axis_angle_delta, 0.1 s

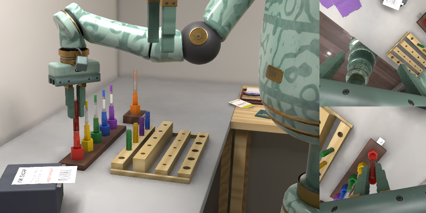R 490 -310 935, 0 0 -100, 92 40 0, 13. L 346 -42 1139, 0 0 -100, 0 -100 0, 110. Base. Camera 506 709 1238, -20 -94 -28, -98 21 2

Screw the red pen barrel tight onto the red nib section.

right position: 0.0 0.0 -0.3; rotation: 0.00 0.00 -1.00 27.5; gripper: 0.9
left position: 0.0 -0.1 0.0
base: 0.0 0.0 0.0
